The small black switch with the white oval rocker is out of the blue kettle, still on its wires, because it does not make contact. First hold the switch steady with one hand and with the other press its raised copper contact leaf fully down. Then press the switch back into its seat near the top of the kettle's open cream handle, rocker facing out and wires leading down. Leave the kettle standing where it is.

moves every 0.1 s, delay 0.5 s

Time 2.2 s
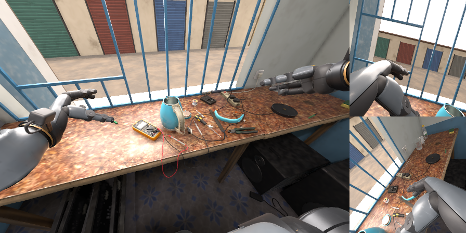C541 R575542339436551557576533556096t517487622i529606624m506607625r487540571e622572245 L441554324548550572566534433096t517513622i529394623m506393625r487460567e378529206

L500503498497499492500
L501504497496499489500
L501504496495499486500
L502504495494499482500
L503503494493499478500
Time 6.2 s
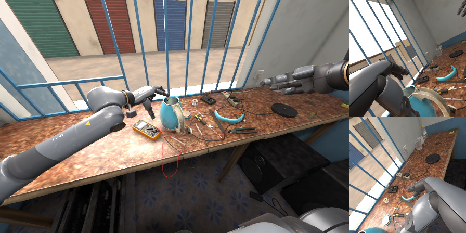C541 R575542339436551557576533556096t517487622i529606624m506607625r487540567e623572245 L487580356541588525452544424096t517513622i529394623m506393625r487460567e390578267

L516511488492503505500e515502510
L512509490494503504500e511501507
L509506493496502503500e508501505
L506503496497502502500e506501504
L502501498
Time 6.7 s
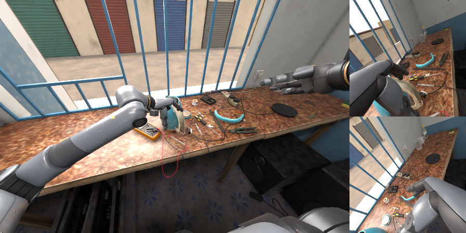C541 R575542339436551557576533556096t517487622i529606624m506607625r487540567e622572245 L499590349531595503444521420096t517513622i529394623m506393625r487460567e402581277

hold
hold
hold
R499501502499500502500
R498502504499500504500
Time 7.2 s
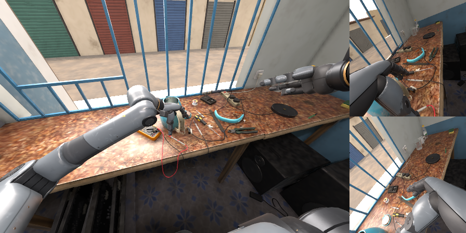C541 R575542339436551557576533556096t517487622i529606624m506607625r487540567e622572245 L503593346526596495440512421096t517513622i529394623m506393625r487460567e406582279

R496504508498499508500
R494506511496499511500 L500500500
R491508515494499515500
R488510519492499519500
R486512521489500523500
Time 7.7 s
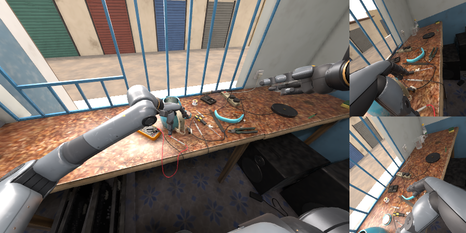C541 R575542340433549557574537556096t517487622i529606624m506607625r487540567e622572245 L503593346526596495440512421096t517513622i529394623m506393625r487460567e406582279

R484514522486501526500
R482515522483502526500
R481516522481503526500
R481517520479504525500e500488516
R481517518478505524500
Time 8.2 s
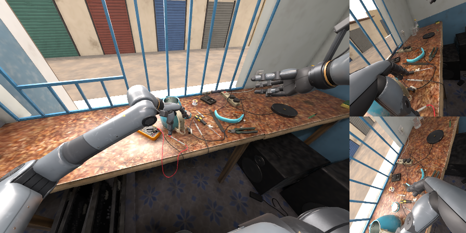C541 R569547348420534550558565549096t517487622i529606623m506607625r487540567e623572250 L503593346526596495440512421096t517513622i529394623m506393625r487460567e406582279

R481518516476507522500
R481519515475508520500
R481520514473509519500
R482522512472510517500
R483523511472510515500
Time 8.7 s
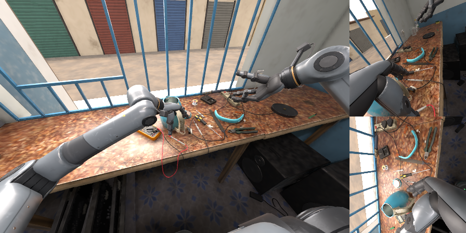C541 R558554359413511548520597516096t517487622i529606623m506607625r487540567e622566259 L503593346526596495440512421096t517513622i529394623m506393625r487460567e406582279

R483524510471511514500
R484525509470513512500
R485527507470514511500
R486528507470515509500
R487529506469516508500
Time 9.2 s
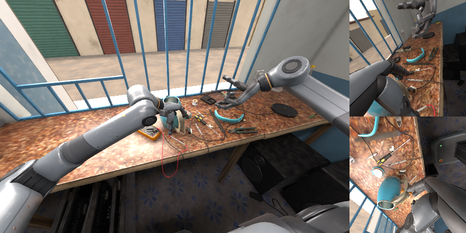C541 R549566367419509558485592465096t517487622i529606623m506607625r487540567e621558269 L503593346526596495440512421096t517513622i529394623m506393625r487460567e406582279

R489529505469517507500
R490530503469518506500
R491530502469520505500
R493530502470521504500
R495529501471521504500
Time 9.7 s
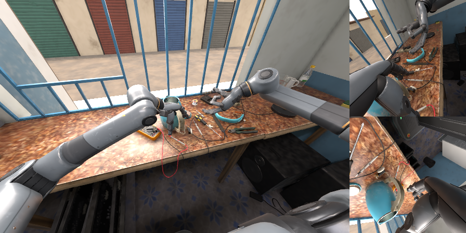C541 R541581372433531568454554430096t517487622i529606623m506607625r487540567e618554278 L503593346526596495440512421096t517513622i529394623m506393625r487460567e406582279

R496528501471521504500
R499525501474521503500
R500522500477520502500
R501519499480519501500
R501517499482517501500
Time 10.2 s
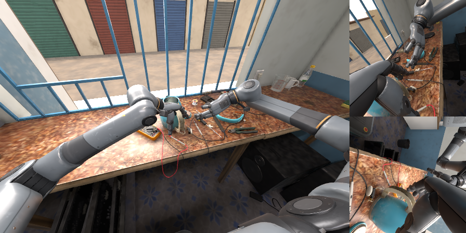C541 R538598374454564561424507435096t517487622i529606623m506607625r487540567e614560285 L503593346526596495440512421096t517513622i529394623m506393625r487460567e406582279

R502514499485514501500
R502512499488512501500
R502509500490511501500
R502507499493508501500
R501504500496505500500
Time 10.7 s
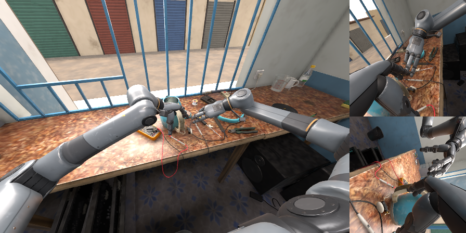C541 R538611373470585543407483469096t517487622i529606623m506607625r487540567e613561287 L503593346526596495440512421096t517513622i529394623m506393625r487460567e406582279

R500502499497503500500
R500501500
hold
hold
hold
